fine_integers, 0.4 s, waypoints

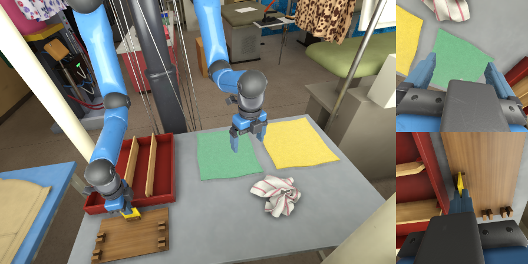R 510 -342 74, 0 0 -100, 96 -27 0, 3. L 555 121 221, 0 0 -100, 0 -100 0, 94. Base. Camera 942 -175 708, -71 23 -66, 40 91 -12
50989,-34243,7413,25050,18896,-46,270,55480,12078,22114,-31414,0,7,9400,0,0,0

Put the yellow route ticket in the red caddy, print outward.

50734,-34159,13965,25093,18928,59,0,55464,12086,22122,-31415,0,3,9400,1,8,4
